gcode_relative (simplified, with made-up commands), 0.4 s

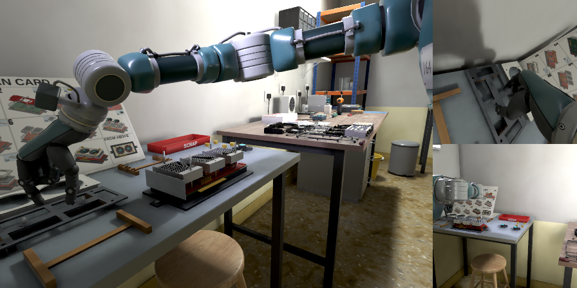R 629 205 43, -1 0 -100, 89 45 -1, 24, tips 15 19 125, 15 74 126, 6 43 74, -10 40 66, -21 39 60. Base. Camera 202 399 213, 47 -86 -22, -88 -47 -3

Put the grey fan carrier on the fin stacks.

G91 G1 X-0.8 Y0.4 Z-13.4 A0.4 B-0.6 C0.0 S24.2
